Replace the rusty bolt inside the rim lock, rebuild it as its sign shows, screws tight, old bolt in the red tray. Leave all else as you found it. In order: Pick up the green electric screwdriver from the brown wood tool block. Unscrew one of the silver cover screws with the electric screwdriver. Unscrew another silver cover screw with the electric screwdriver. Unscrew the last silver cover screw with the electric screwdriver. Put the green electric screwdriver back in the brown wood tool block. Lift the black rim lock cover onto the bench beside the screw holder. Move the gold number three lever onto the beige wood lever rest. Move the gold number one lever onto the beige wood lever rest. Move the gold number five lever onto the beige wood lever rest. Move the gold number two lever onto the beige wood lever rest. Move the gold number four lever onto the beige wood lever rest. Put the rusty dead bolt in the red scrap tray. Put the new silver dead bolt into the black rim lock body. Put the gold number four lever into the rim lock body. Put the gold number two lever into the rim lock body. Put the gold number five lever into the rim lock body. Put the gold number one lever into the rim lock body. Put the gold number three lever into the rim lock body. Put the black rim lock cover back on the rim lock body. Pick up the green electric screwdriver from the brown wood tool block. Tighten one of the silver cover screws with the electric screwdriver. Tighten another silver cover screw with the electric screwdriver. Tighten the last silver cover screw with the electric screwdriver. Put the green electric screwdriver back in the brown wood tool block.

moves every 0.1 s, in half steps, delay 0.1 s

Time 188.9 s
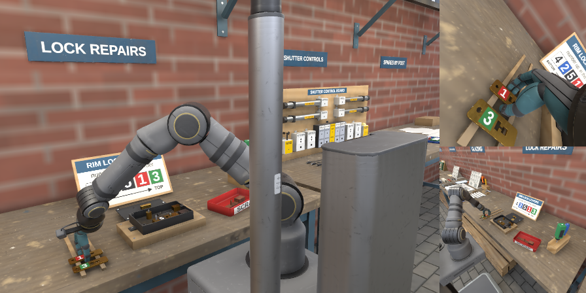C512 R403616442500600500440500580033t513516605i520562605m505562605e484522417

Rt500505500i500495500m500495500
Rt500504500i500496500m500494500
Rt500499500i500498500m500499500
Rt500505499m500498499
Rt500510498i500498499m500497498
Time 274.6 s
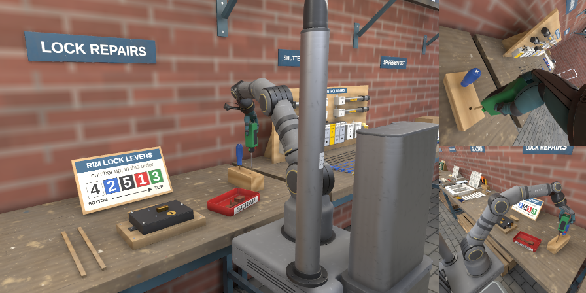C512 R537555581506600497554500584036t522512605i519562605m504560605e544515483

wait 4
R498498499
hold
R499498497
hold
hold
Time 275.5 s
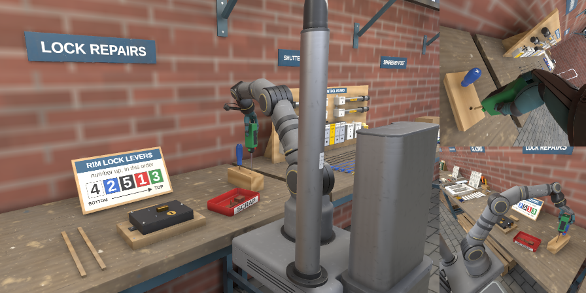C512 R537555580506600497554499584036t522512605i519562605m504560605e544515483

R500496500
hold
R499500502
R495508504501498503500
R492516507500496504500
R493522505
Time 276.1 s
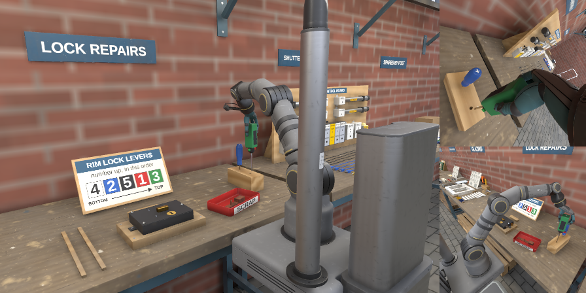C512 R536555581505600497554499584036t522512605i519562605m504560605e544515483

R496528503
R500536500
R503546499
R500556500
R500562500
